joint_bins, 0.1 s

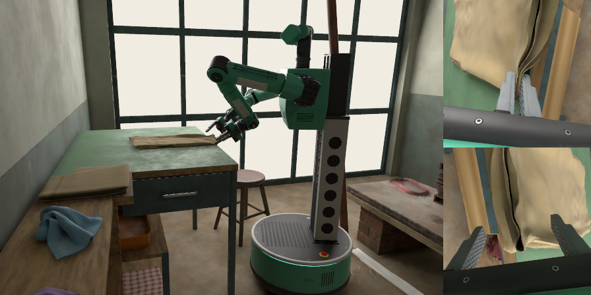R joints 65 57 -95 127 17 -34 -19, 530 -114 816, 60 59 -54, 53 21 82, 86. L joints 106 0 -136 130 -152 89 69, 482 16 828, 84 -6 -54, -54 -20 -82, 7. Torso joints 552. Base. Camera 348 1745 1225, 7 -97 -25, -100 -7 1

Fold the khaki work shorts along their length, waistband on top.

128 127 128 126 129 128 128 199 128 128 129 129 129 129 128 17 128 128 128 128
